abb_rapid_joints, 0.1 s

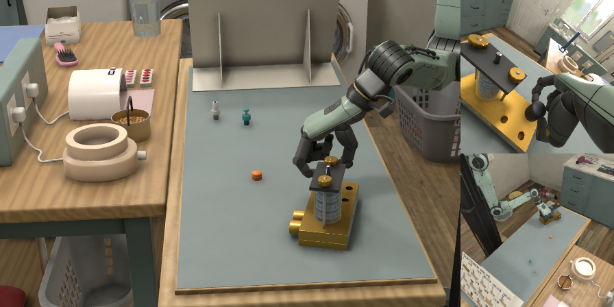R joints -37 -3 114 -31 -91 56, 475 180 76, 0 2 -100, 91 -42 -1, 8, tips 7 36 130, 38 75 131, 8 53 84, -14 50 75. Torso joints 793. Base. Camera 1059 1447 808, -26 -86 -44, -95 31 -3
MoveAbsJ [-37.2,-3.2,114.4,-31.2,-91.3,56.0], vmax, fine, tool0;
g_MoveTo 8.2;
Set_thumb [6.6,36.4,129.5];
Set_index [38.4,74.5,130.9];
Set_middle [8.0,52.9,83.7];
Set_ring [-13.5,49.6,74.5];
Set_torso [792.6];
Set_base [0.0,0.0,0.0];

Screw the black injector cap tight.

MoveAbsJ [-37.2,-3.2,114.4,-31.1,-91.3,56.0], vmax, fine, tool0;
g_MoveTo 0.0;
Set_thumb [16.1,40.4,127.5];
Set_index [31.9,69.6,127.8];
Set_middle [8.1,52.9,83.8];
Set_ring [-13.5,49.6,74.7];
